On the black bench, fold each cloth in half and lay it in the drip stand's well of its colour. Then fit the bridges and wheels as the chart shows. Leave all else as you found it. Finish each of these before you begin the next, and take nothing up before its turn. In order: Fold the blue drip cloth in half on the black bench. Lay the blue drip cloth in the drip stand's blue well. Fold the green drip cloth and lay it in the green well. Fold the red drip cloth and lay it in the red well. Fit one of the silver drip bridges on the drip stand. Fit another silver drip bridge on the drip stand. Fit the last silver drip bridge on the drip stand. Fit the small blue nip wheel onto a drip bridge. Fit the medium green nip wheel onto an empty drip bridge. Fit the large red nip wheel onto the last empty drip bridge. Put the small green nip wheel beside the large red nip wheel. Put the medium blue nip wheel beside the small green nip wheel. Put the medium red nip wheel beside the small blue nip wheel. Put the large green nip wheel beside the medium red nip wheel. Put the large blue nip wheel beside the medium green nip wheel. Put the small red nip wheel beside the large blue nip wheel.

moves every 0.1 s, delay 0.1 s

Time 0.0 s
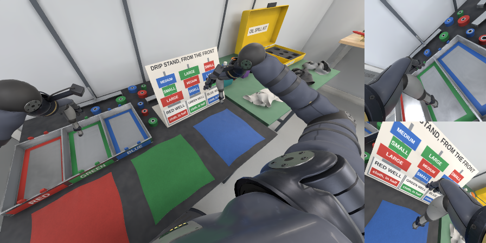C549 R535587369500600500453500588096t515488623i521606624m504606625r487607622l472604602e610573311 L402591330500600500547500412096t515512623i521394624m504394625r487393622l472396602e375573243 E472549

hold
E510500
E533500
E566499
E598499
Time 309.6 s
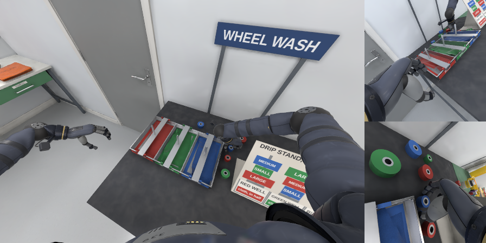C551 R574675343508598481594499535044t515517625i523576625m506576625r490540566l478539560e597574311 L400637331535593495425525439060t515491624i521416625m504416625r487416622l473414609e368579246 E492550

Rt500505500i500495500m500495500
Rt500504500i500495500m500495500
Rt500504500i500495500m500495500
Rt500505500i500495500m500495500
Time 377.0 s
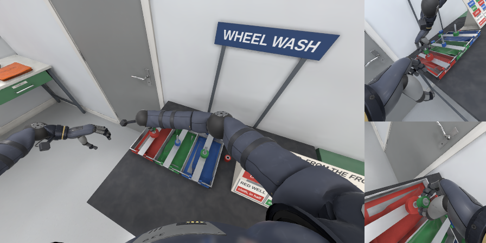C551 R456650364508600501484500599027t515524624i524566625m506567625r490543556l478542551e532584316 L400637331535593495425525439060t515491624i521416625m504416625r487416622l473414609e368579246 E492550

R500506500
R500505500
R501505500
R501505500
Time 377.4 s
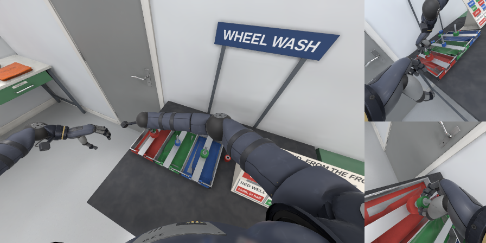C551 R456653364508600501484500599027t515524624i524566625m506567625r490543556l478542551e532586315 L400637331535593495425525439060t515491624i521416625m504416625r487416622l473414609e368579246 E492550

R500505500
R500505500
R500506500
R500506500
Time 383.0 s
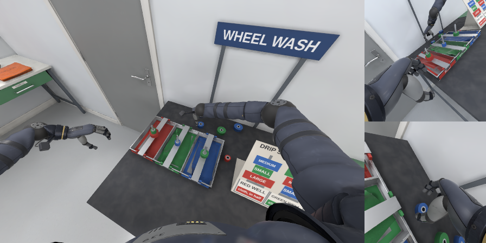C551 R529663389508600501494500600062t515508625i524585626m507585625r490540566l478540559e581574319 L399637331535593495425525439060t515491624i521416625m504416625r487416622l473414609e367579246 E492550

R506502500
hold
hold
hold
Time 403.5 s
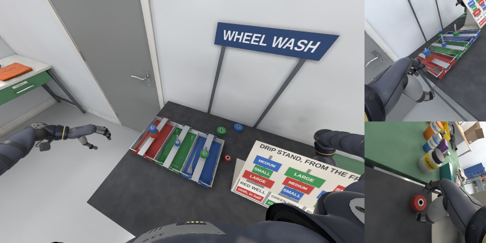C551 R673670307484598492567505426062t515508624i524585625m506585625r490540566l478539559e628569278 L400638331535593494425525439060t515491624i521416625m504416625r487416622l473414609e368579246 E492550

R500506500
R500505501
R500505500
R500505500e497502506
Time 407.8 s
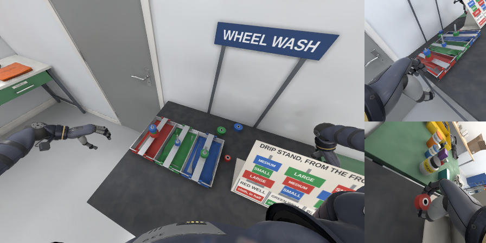C551 R667659312485598489580505440039t515519624i524574625m506573625r490543556l478541550e632561273 L400637331535593495425525439060t515491624i521416625m504416625r487416622l473414609e368579246 E492550

R466490527500485500500i499492499
R466490524500486500500
R467491520500488501500
R468491517500489501500
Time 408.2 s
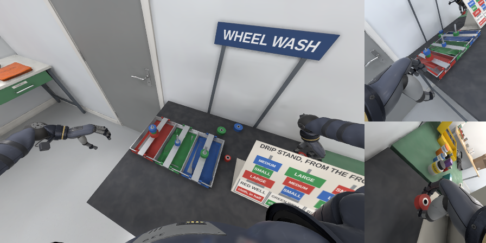C551 R652654323488598486591505458039t515519624i524574626m506573625r490543556l478541550e631559275 L400637331535593494425525439060t515491624i521416625m504416625r487416622l473414609e368579246 E492550

R467492516500489500500
R466492517500490500500e496497510
R466493518500490500500e494497514
R466493517500490500500
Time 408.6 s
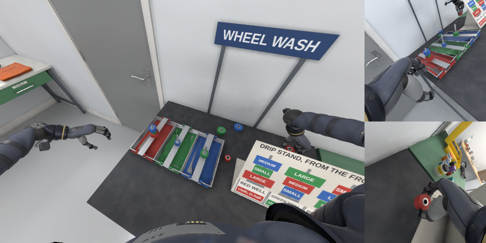C551 R638650331491598484596505473039t515519624i524574626m506573625r490543556l478541550e629558279 L400637331535593494425525439060t515491624i521416625m504416625r487416622l473414609e368579246 E492550

R465493517500490501500
R465493517500490501500
R465494517500490500500
R465494516500490500500
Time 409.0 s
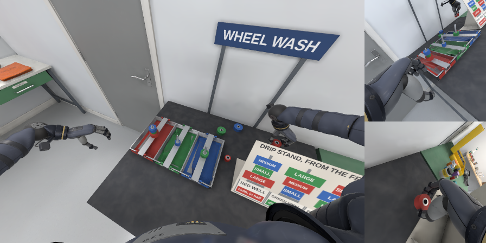C551 R622648338493598483599505489039t515519624i524574626m506573625r490543556l478541550e626559285 L400637331535593495425525439060t515491624i521416625m504416625r487416622l473414609e368579246 E492550

R465494516500489500500
R465494516500489500500e488499518
R465494515500490501500e487497519
R465495514500491501500
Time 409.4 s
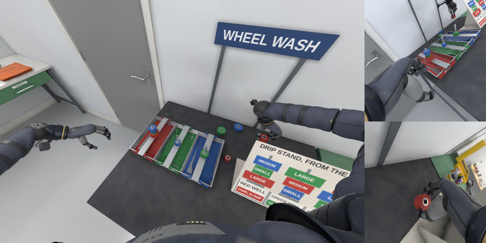C551 R607645345496598482600505505039t515519624i524574626m506573625r490543556l478541550e621559293 L400637331535593495425525439060t515491624i521416625m504416625r487416622l473414609e368579246 E492550

R465495513500491500500
R464495511500490500500
R463495509500490500500
R463495508500491500500
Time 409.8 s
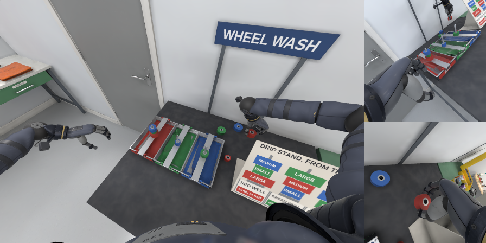C551 R591643351498598481598505519039t515519624i524574626m506573625r490543556l478541550e614559301 L400637331535593494425525439060t515491624i521416625m504416625r487416622l473414609e368579246 E492550

R462495506500491500500e482500517
R461495505500491501500e480498518
R461496504500491501500
R461496503500491500500
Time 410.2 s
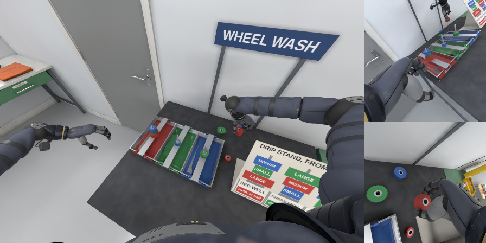C551 R575641353501598481594506533039t515519624i524574626m506573625r490543556l478541550e606560308 L400638331535593495425525439060t515491624i521416625m504416625r487416622l473414609e368579246 E492550

R461496502500490500500
R461496501501490500500
R461496501500491500500e478499514
R461496501500491501500e474499515
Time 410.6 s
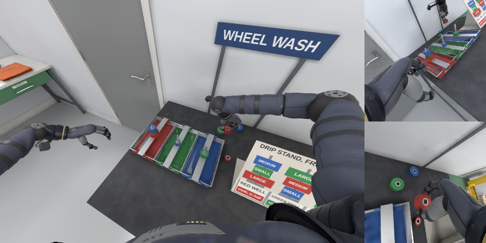C551 R558640354504598482589505546039t515519624i524574626m506573625r490543556l478541550e596560315 L400637331535593494425525439060t515491624i521416625m504416625r487416622l473414609e368579246 E492550

R462497501500491501500e476498513
R462497500500490500500
R462497499500490500500
R462497497500490500500
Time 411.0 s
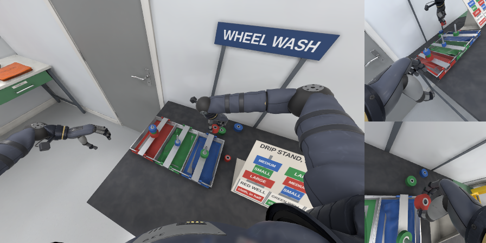C551 R541638355506598483581505559039t515519624i524574626m506573625r490543556l478541550e585560320 L400637331535593494425525439060t515491624i521416625m504416625r487416622l473414609e368579246 E492550

R462498495500490500500
R462498495500490501500
R462497495500489501500e474500507
R462497494500489500500e471497507
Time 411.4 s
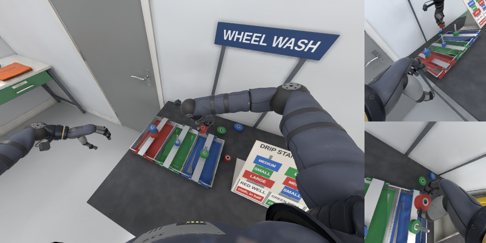C551 R524637353508598483571506570039t515519624i524574626m506573625r490543556l478541550e574561323 L400637331535593494425525439060t515491624i521416625m504416625r487416622l473414609e368579246 E492550

R462498493501490500500e469499506
R462499492500490500500e472501504
R462499492500491500500e470502503
R464499492500492501500
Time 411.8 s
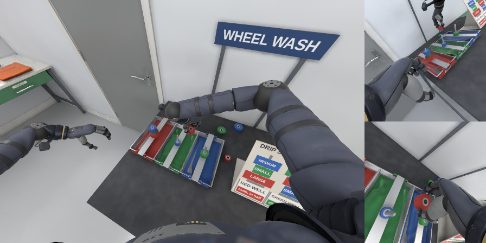C551 R507636350511598485559505581039t515519624i524574626m506573625r490543556l478541550e561561326 L400637331535593494425525439060t515491624i521416625m504416625r487416622l473414609e368579246 E492550

R469500492500493501500t500513498i500493499m500494498
R476502494500495500500
R484505495501498500500
R491506497501500501500
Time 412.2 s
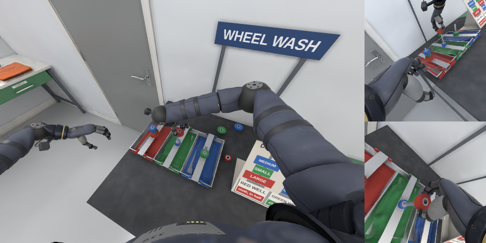C551 R496637347512598486552506585039t515519624i524574626m506572625r490543556l478541550e553562326 L400637331535593495425525439060t515491624i521416625m504416625r487416622l473414609e368579246 E492550

hold
R500501500
hold
hold
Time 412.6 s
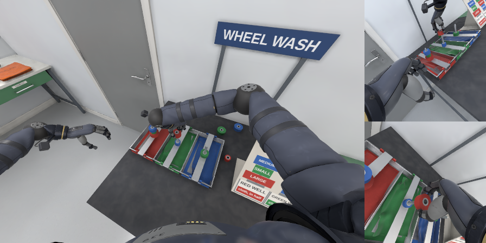C551 R493638346512598487552505585039t515519624i524573626m506572625r490543556l478541550e551564325 L400637331535593495425525439060t515491624i521416625m504416625r487416622l473414609e368579246 E492550

hold
R501501500501500500500
R501502501
R501503501
R500503500
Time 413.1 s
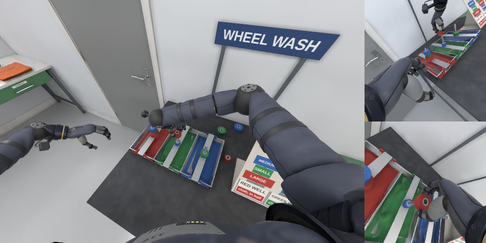C551 R493639347512599488552505585039t515519624i524573626m506572625r490543556l478541550e551564325 L400637331535593494425525439060t515491624i521416625m504416625r487416622l473414609e368579246 E492550

R500503500
R500503500
R500503500t502513498
R500503500
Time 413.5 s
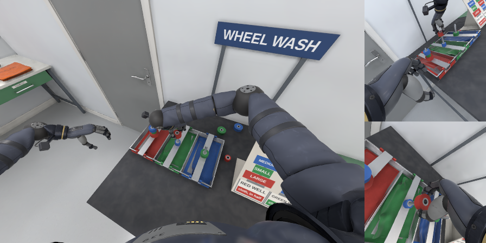C551 R493641347512599488552505585039t515519624i524573626m506572625r490543556l478541550e551565325 L400637331535593494425525439060t515491624i521416625m504416625r487416622l473414609e368579246 E492550

R501504499
R501505499
R500504500
R500504500
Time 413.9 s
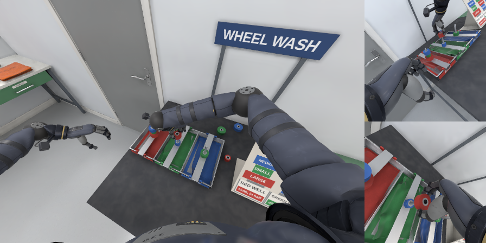C551 R493643347511599488552505585039t515519624i524574626m506572625r490543556l478541550e550566325 L400637331535593494425525439060t515491624i521416625m504416625r487416622l473414609e368579246 E492550

R500505500
R500505500
R500505500e497499500
R500505500
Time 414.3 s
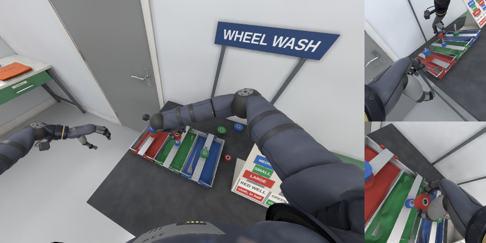C551 R493645347512599488552505585039t515519624i524574626m506572625r490543556l478541550e550567325 L400637331535593494425525439060t515491624i521416625m504416625r487416622l473414609e368579246 E492550

R500505500
R500506499
R500505500
R501505500
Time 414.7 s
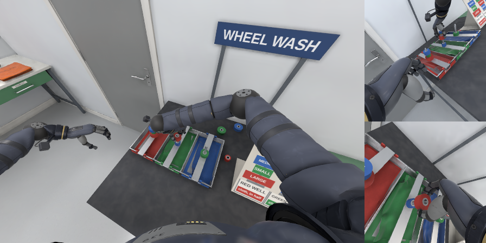C551 R493647347512599488552505585039t515519624i524574626m506572625r490543556l478541550e549568324 L400637331535593495425525439060t515491624i521416625m504416625r487416622l473414609e368579246 E492550

R501505500
R500506500
R500506499
R500505499
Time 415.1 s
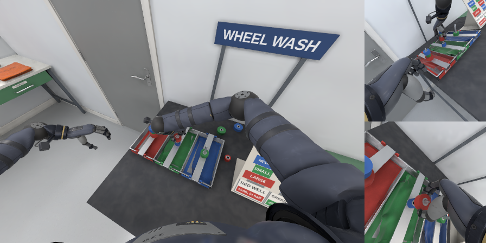C551 R493650347512599488552505585039t515519624i524574626m506572625r490543556l478541550e549570324 L400637331535593494425525439060t515491624i521416625m504416625r487416622l473414609e368579246 E492550

R500505500
R500505500
R500505500
R500505500
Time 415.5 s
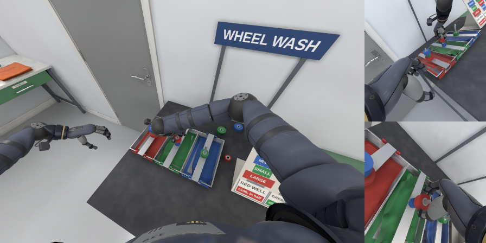C551 R493652347512599488552505585039t515519624i524574626m506572625r490543556l478541550e548571324 L400637331535593494425525439060t515491624i521416625m504416625r487416622l473414609e368579246 E492550

R501505500
R501505500
R500505500
R500505500
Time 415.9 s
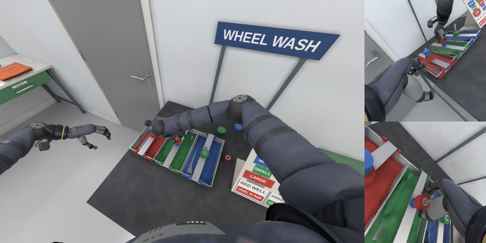C551 R493655347512599488552505585039t515519624i524574626m506572625r490543556l478541550e548573323 L400637331535593494425525439060t515491624i521416625m504416625r487416622l473414609e368579246 E492550

R500505500
R500505499
hold
hold
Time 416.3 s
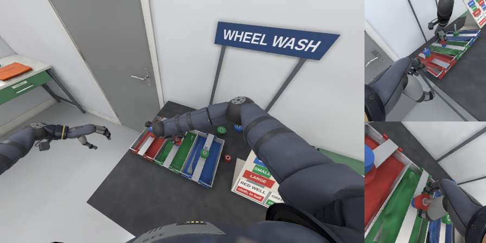C551 R493657346512599488552505585039t515519624i524574626m506572625r490543556l478541550e548574323 L400637331535593494425525439060t515491624i521416625m504416625r487416622l473414609e368579246 E492550

hold
Rt501507499i499496499m500497499
Rt500501500i500499500m500499500
Rt500499500i500501500m500501500
Rt500498500i500503500m500503500
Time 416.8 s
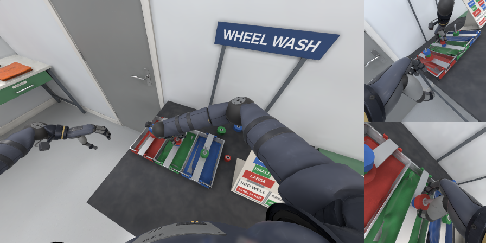C551 R493657346512599488552505585041t515518625i524574626m506573625r490543556l478541550e548574323 L400637331535593494425525439060t515491624i521416625m504416625r487416622l473414609e368579246 E492550

Rt500497500i500504500m500504500
Rt500493500i500508500m500507500r500499502l500499501
Rt500486500i500514500m500515500r500498504l500498505
Rt500487500i500513500m500514500l500499504
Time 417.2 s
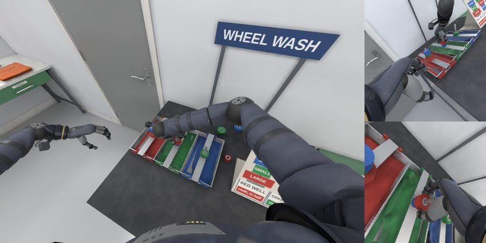C551 R493657346512599488552505585051t515513625i524580626m506579625r490542557l478541551e548574323 L400637331535593495425525439060t515491624i521416625m504416625r487416622l473414609e368579246 E492550

Rr500499506l501498504
Ri499503500l501499504
Rt500499500r500500504l501499504
Rr500500502l500501503
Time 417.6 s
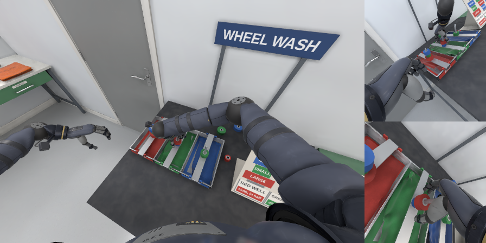C551 R493657346512599488552505585074t515502625i524591626m506591625r490541563l479539557e548574323 L400637331535593494425525439060t515491624i521416625m504416625r487416622l473414609e368579246 E492550

Rr500500502l500500502
hold
R500497500r500500502
R500491500r500499501
R500483500
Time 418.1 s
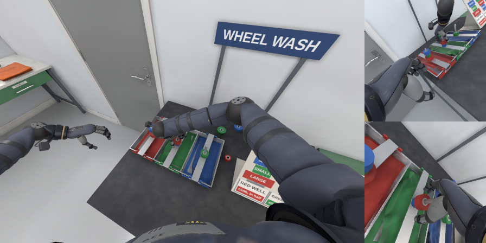C551 R493656346512599488552505585074t515502625i523591626m506591625r490541566l478539559e548573323 L400637331535593494425525439060t515491624i521416625m504416625r487416622l473414609e368579246 E492550

R500476500e504484504
R501474500e504482504
R501476500
R500479499
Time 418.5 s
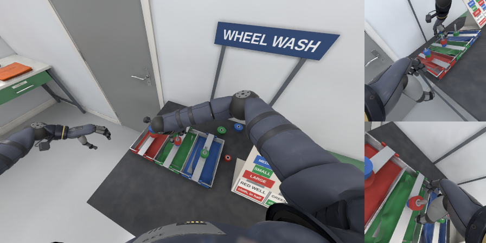C551 R494646347511599488552504585074t515502625i523591626m506591625r490540566l478539559e550567325 L400637331535593495425525439060t515491624i521416625m504416625r487416622l473414609e368579246 E492550

R500481500
R502485501
R505488502500502500500
R509490505501503500500
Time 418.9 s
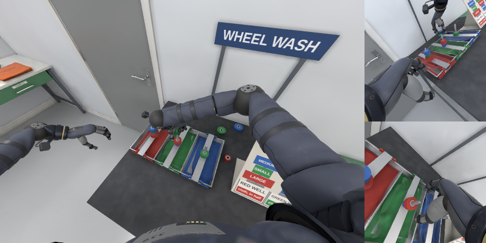C551 R494639347512599488552504585074t515502625i523591626m506591625r490540566l478539559e552563325 L400638331535593494425525439060t515491624i521416625m504416625r487416622l473414609e368579246 E492550

R515491508501503500500
R520493510501503500500
R522495511e516491501
R519497510500502500500e516493500
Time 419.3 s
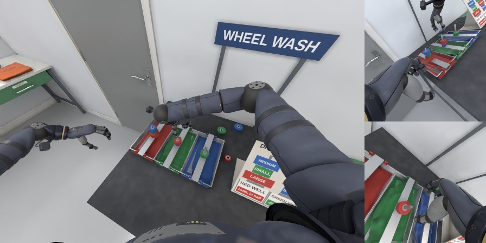C551 R501635350511599489556503583074t515502625i523591626m506591625r490540566l478539559e559560326 L400637331535593494425525439060t515491624i521416625m504416625r487416622l473414609e368580246 E492550

R514498507e513497499
R509499504500501500500
hold
hold
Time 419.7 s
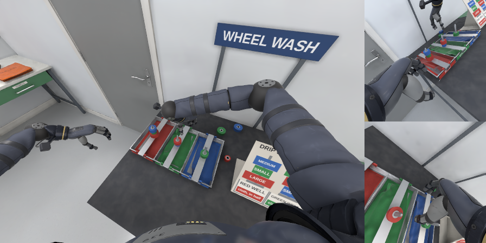C551 R506635353510599488557503582074t515502625i523591626m506591625r490540566l478539559e562561325 L400638331535593495425525439060t515491624i521416625m504416625r487416622l473414609e368580246 E492550

hold
R502502502
R514510510500504500500
R536525524500511501500e519507497
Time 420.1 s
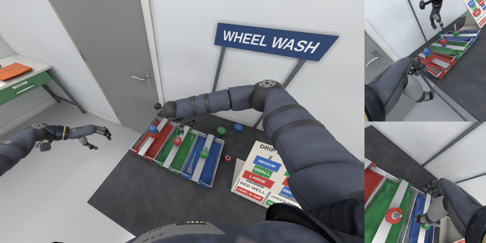C551 R509637355510599488559503580074t515502625i523591626m506591625r490540566l478539559e564562325 L400638331536593495425525439060t515491624i521416625m504416625r487416622l473414609e368580247 E492550

R563540537500517502500e529509495
R587548542501520502500e538513491
R602548538503520501500e539514489
R602541528504518499500e536512487
